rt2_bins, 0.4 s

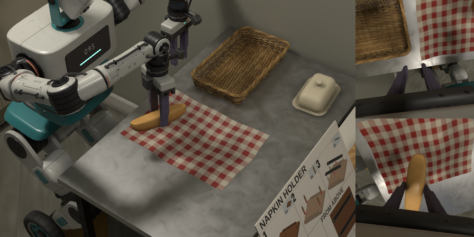R 431 -19 110, 6 -10 -99, 90 -42 10, 54. L 319 247 122, 0 0 -100, -4 -100 0, 42. Base. Camera 1244 -1046 1355, -42 59 -69, 82 57 -1

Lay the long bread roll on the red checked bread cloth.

0 147 171 125 139 137 181 154 128 128 128 128 128 128 171 128 128 128
